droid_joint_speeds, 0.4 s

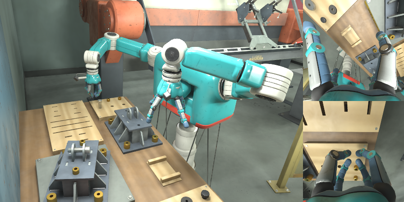R joints 73 84 -70 115 -84 83 12, 411 -359 59, 0 0 -100, -81 -58 0, 20, tips 0 -17 123, 16 0 123, 0 17 123, -17 0 123. L joints 107 74 -77 103 -65 98 52, 428 277 240, 1 -1 -100, 100 -4 1, 126, tips 0 71 123, 95 0 110, 0 -72 123, -90 0 114. Torso joints 400. Base. Camera 903 790 616, -56 -71 -43, -80 59 7

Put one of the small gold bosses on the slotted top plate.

[0.00, 0.03, 0.01, 0.04, 0.00, -0.01, 0.02, 0.85, 0.000, 0.000, 0.000, 0.000, 0.000, 0.000, 0.000, 0.000, 0.000, 0.000, 0.000, 0.000, 0.01, 0.03, 0.01, 0.04, 0.01, 0.00, 0.02, 0.00, 0.000, 0.000, 0.000, 0.000, 0.000, 0.000, 0.000, 0.000, 0.000, 0.000, 0.000, 0.000, 0.000, -0.068, 0.000, 0.000]
